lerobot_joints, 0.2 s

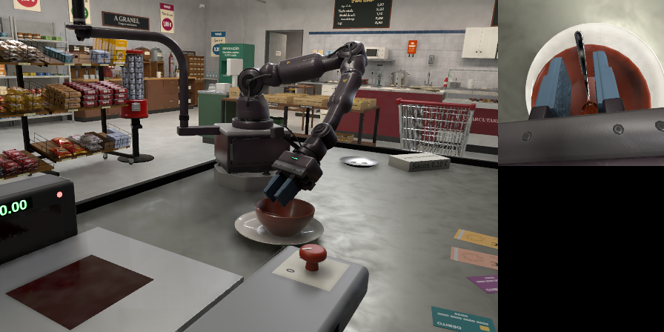R joints -51 72 -55 110 6 16 -91, 421 -86 83, 26 -72 -64, -94 -33 0, 25. Camera 1189 -415 360, -92 31 -25, 32 95 3
{"j1.pos": -51.0, "j2.pos": 72.1, "j3.pos": -55.2, "j4.pos": 109.6, "j5.pos": 6.2, "j6.pos": 15.8, "j7.pos": -91.2, "grip.pos": 27}

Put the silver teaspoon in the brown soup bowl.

{"j1.pos": -56.3, "j2.pos": 66.6, "j3.pos": -59.5, "j4.pos": 112.4, "j5.pos": 6.8, "j6.pos": 20.2, "j7.pos": -94.8, "grip.pos": 64}
